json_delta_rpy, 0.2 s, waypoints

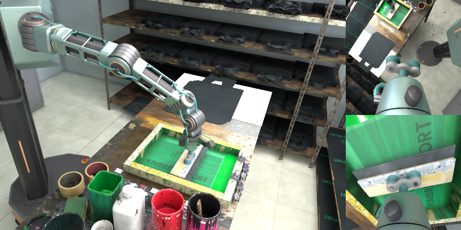R 564 -619 28, 0 1 -100, -72 -70 -1, 0. L 458 44 625, 2 -49 -87, -90 37 -23, 40. Camera 155 -1394 787, 33 78 -53, 93 -36 4

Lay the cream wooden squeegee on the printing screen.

{"right": {"position": {"x": -0.1, "y": 0.0, "z": -1.5}, "rotation": {"roll": 0.3, "pitch": -0.4, "yaw": -0.1}, "grip": 1.00}, "left": {"position": {"x": 0.2, "y": -0.3, "z": -0.2}}}
